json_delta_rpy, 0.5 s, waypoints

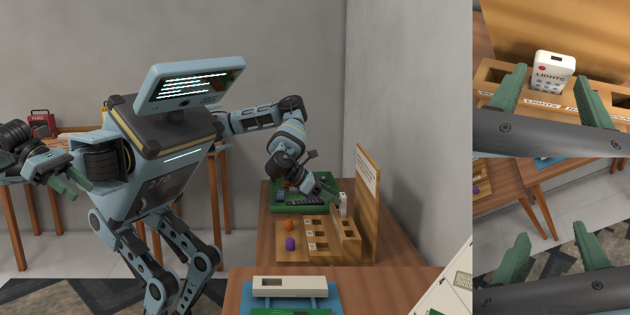R 336 -449 319, 73 32 -60, 40 -92 1, 50. L 660 214 140, 69 48 -54, 57 -82 0, 56. Base. Camera 1185 -879 643, -62 73 -29, 77 63 -5

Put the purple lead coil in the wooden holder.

{"right": {"position": {"x": -0.2, "y": 0.0, "z": 0.1}}, "left": {"position": {"x": -65.6, "y": 43.2, "z": 0.9}, "rotation": {"roll": -2.6, "pitch": 15.5, "yaw": -6.6}, "grip": 0.71}, "base": {"forward": 0.0, "left": 0.1, "turn_left": 0.0}}
